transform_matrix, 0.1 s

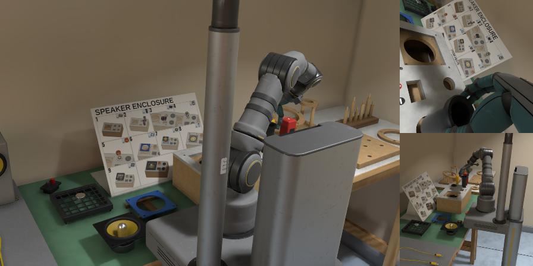R 325 -371 228, 1 0 -100, 87 50 1, 46, tips 13 11 105, 21 68 105, 6 69 105. Base. Camera -610 590 729, 75 -54 -38, -57 -82 5
matrix: -0.497 0.868 0.014 0.325 0.868 0.497 -0.004 -0.371 -0.011 0.010 -1.000 0.228; gripper: 0.046; thumb: 0.013 0.011 0.105; index: 0.021 0.068 0.105; middle: 0.006 0.069 0.105
base: 0.000 0.000 0.000

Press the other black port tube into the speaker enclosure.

matrix: -0.497 0.868 0.022 0.322 0.868 0.497 -0.007 -0.370 -0.017 0.015 -1.000 0.202; gripper: 0.031; thumb: 0.014 0.039 0.099; index: 0.019 0.055 0.103; middle: 0.005 0.054 0.102
